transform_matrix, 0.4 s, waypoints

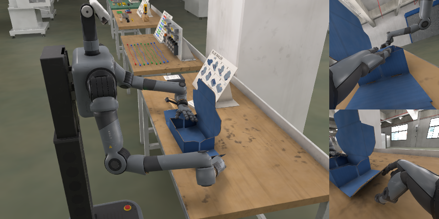R 506 -293 33, 0 71 -70, 94 25 25, 41, tips 17 7 123, 27 85 125, 6 44 75, -13 40 67. L 496 106 19, -28 -56 -78, -19 83 -52, 49, tips 72 -86 86, 34 -146 92, 6 -157 97, -22 -148 93. Base. Camera 44 -1319 907, 21 86 -46, 97 -24 -1
right matrix: -0.351 0.937 0.000 0.506 0.659 0.247 0.711 -0.293 0.666 0.249 -0.704 0.033; gripper: 0.041; thumb: 0.017 0.007 0.123; index: 0.027 0.085 0.125; middle: 0.006 0.044 0.075; ring: -0.013 0.040 0.067
left matrix: -0.941 -0.194 -0.276 0.496 -0.009 0.831 -0.556 0.106 0.337 -0.521 -0.784 0.019; gripper: 0.049; thumb: 0.072 -0.086 0.086; index: 0.034 -0.146 0.092; middle: 0.006 -0.157 0.097; ring: -0.022 -0.148 0.093
base: 0.000 0.000 0.000

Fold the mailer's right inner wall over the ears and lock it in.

right matrix: -0.422 0.878 0.225 0.506 0.695 0.154 0.703 -0.266 0.583 0.452 -0.675 0.047
left matrix: -0.933 -0.208 -0.295 0.493 -0.013 0.837 -0.548 0.108 0.360 -0.507 -0.783 0.006; gripper: 0.052; thumb: 0.074 -0.083 0.088; ring: -0.022 -0.146 0.095
